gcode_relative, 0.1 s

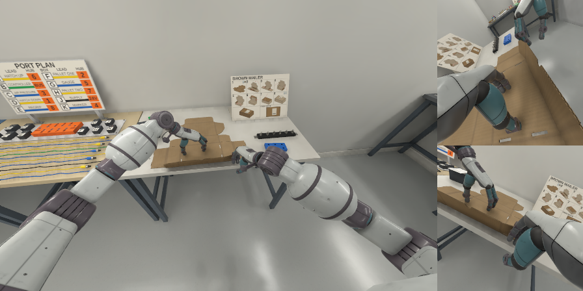R 607 -156 890, 12 22 -97, 99 9 14, 35, tips 21 30 153, 30 86 154, 6 85 155. L 757 61 873, 1 -1 -100, -20 98 -1, 87, tips 21 -4 153, 30 -112 154, 6 -112 154. Base. Head -7 45. Camera 175 -10 1482, 70 -9 -71, -12 -99 0

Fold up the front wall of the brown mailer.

T1 G91 G1 X12.5 Y2.3 Z5.0 A0.0 B0.0 C0.0 S39.5
T1 M100 (thumb) -0.1 -1.4 0.0
T1 M100 (index) 0.0 1.8 0.0
T1 M100 (middle) 0.0 1.7 -0.1
T2 G91 G1 X0.0 Y0.0 Z0.0 A0.0 B0.0 C0.0 S86.5
